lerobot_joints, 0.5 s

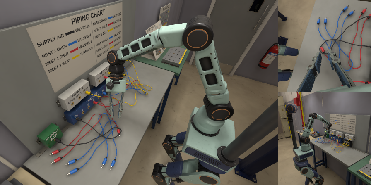R joints -17 28 -11 98 32 68 -127, 470 182 120, -20 39 -90, 88 47 1, 25. Torso joints 327. Base. Camera 204 568 696, 27 -69 -67, -90 -43 8
{"j1.pos": -16.7, "j2.pos": 27.9, "j3.pos": -10.8, "j4.pos": 97.7, "j5.pos": 31.7, "j6.pos": 68.2, "j7.pos": -126.9, "grip.pos": 18, "t1.pos": 327.2, "forward.pos": 0.0, "left.pos": 0.0, "turn_left.pos": 0.0}

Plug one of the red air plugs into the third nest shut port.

{"j1.pos": -18.1, "j2.pos": 31.2, "j3.pos": -7.8, "j4.pos": 98.7, "j5.pos": 28.6, "j6.pos": 65.9, "j7.pos": -134.1, "grip.pos": 18, "t1.pos": 327.2, "forward.pos": 0.0, "left.pos": 0.0, "turn_left.pos": 0.0}
